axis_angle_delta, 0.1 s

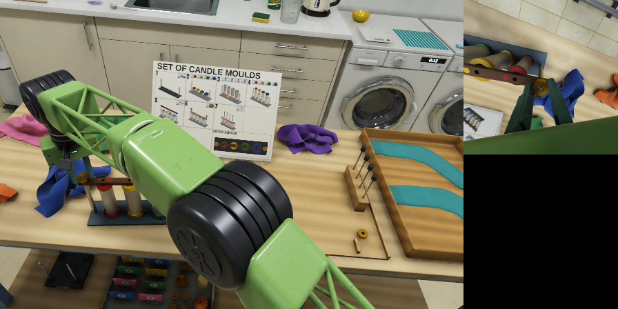R 1092 341 148, 0 0 -100, 0 100 0, 26. Base. Camera 466 339 760, 60 -42 -68, -52 -85 8

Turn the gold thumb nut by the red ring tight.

position: 0.1 0.0 0.0; rotation: 0.00 0.00 -1.00 18.5; gripper: 1.5
base: 0.0 0.0 0.0
